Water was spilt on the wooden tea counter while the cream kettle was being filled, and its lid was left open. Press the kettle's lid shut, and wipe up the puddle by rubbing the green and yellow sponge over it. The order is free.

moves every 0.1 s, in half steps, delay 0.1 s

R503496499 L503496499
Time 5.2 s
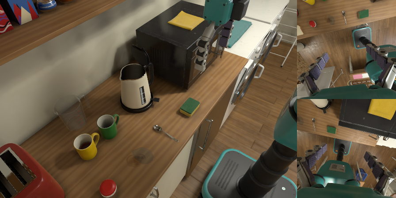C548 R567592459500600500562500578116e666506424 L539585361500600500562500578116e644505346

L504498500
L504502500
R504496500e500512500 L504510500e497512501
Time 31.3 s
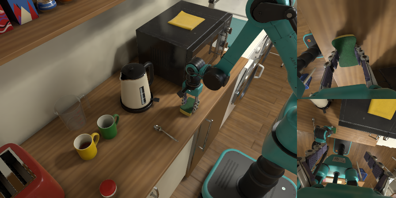C548 R568592459500600500562500578116e668540424 L545708424500600500422500562045e582565391

hold
L500498500500500500540
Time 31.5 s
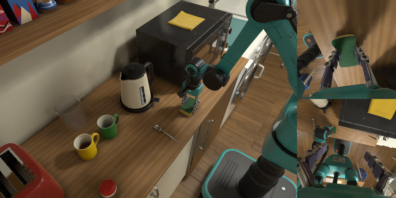C548 R568592459500600500562500578116e668540424 L545708424500600500422500562045e582565391

L500498500500500500540
L503498499500500500540
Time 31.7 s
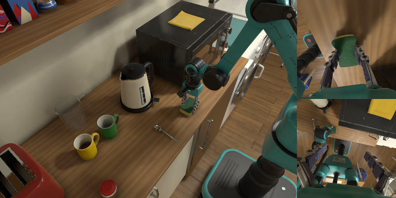C548 R568592459500600500562500578116e668540424 L545708424500600500422500562045e582565391

L503498499500500500540
L503498499500500500524
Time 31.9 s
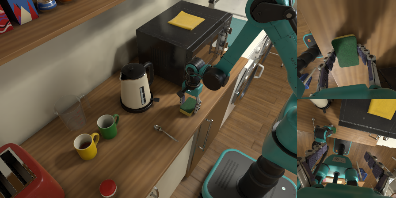C548 R568592459500600500562500578116e668540424 L545708424500600500422500562078e581565391

hold
hold
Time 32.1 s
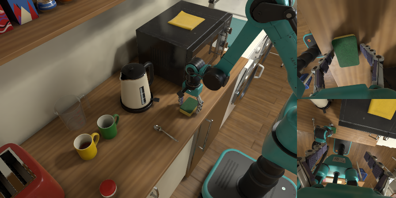C548 R568592459500600500562500578116e668540424 L545708424500600500422500562090e581565391

hold
L501494498
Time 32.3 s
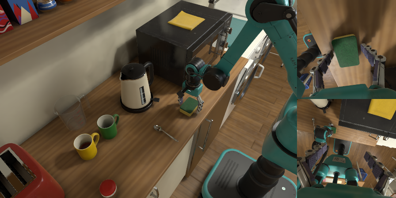C548 R568592459500600500562500578116e668540424 L545708424500600500422501562091e581566391

L501478498
L503458499
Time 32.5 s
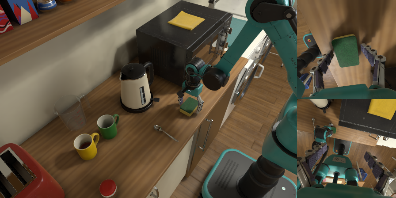C548 R568592459500600500562500578116e668540424 L545708424500600500422501562091e581565391

L507428497
L513406491
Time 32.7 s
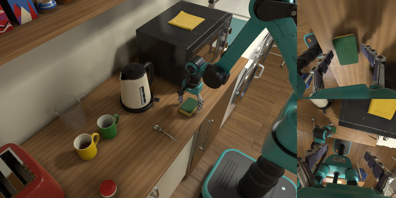C548 R567592459500600500562500578116e668540424 L545704424500600500422501562091e583563390

L522388481
L533382471
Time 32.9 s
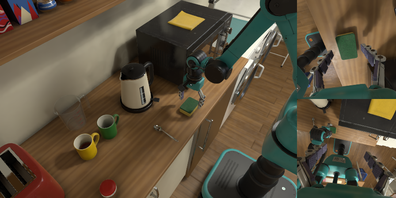C548 R568592459500600500562500578116e668540424 L546696423501600499422501562091e587558386

L540388464
L543402463
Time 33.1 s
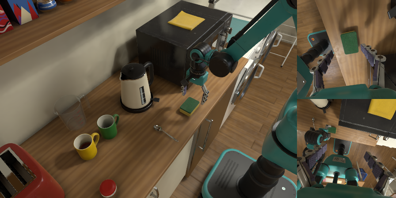C548 R568592459500600500562500578116e668540424 L548686421501600499422501562091e594552379

L536426470
L526448478
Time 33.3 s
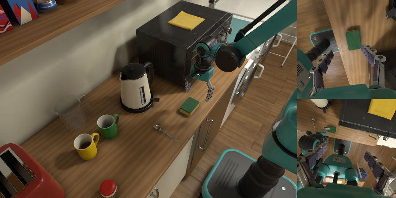C548 R568592459500600500562500578116e668540424 L552678417500600500422500562091e602546372

L515470488
hold
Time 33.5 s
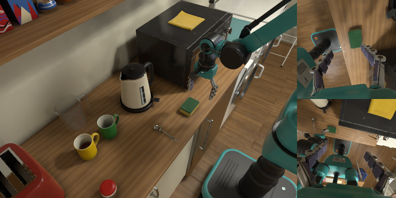C548 R568592459500600500562500578116e668540424 L554674416500600500422500562091e607544368

hold
hold
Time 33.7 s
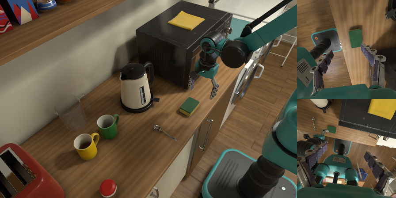C548 R568592459500600500562500578116e668540424 L554673415500600500422500562091e609543366

hold
hold
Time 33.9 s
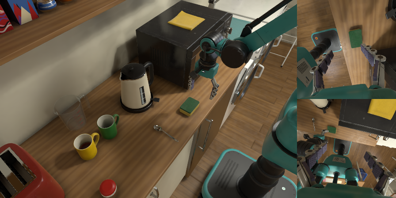C548 R567592459500600500562500578116e668540424 L554673415500600500422500562091e609543366

hold
hold
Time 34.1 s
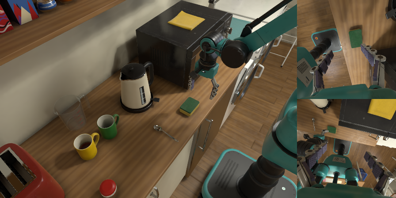C548 R568592459500600500562500578116e668540424 L554673415500600500422501562091e609543366

hold
hold
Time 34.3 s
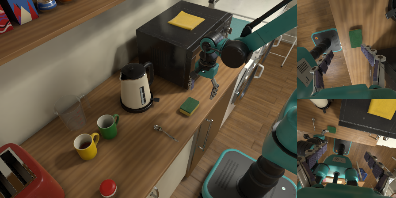C548 R568592459500600500562500578116e668540424 L554673415500600500422501562091e609543366

hold
hold
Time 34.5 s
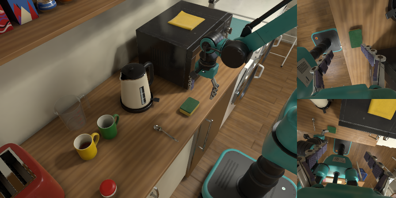C548 R568592459500600500562500578116e668540424 L554673415500600500422501562091e609543366

hold
hold
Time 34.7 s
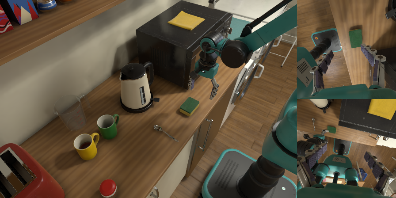C548 R568592459500600500562500578116e668540424 L554673415500600500422501562091e609543366

hold
hold
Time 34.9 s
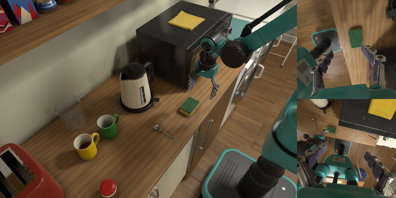C548 R568592459500600500562500578116e668540424 L554673415500600500422501562091e609543366

hold
hold
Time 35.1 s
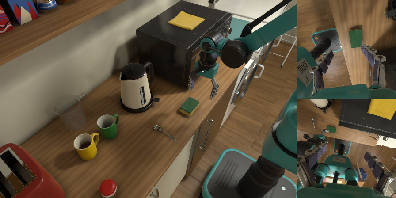C548 R568592459500600500562500578116e668540424 L554673415500600500422501562091e609543366

done
